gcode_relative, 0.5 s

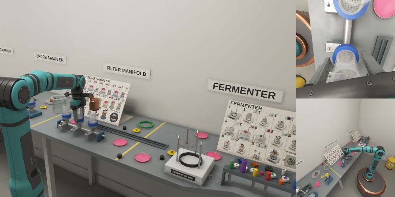R 454 315 113, 0 0 -100, 80 61 0, 70. Base. Camera -167 -1050 745, 62 72 -33, 76 -64 3

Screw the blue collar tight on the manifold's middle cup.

G91 G1 X-0.4 Y0.6 Z-0.4 A0.2 B0.0 C53.7 S70.3
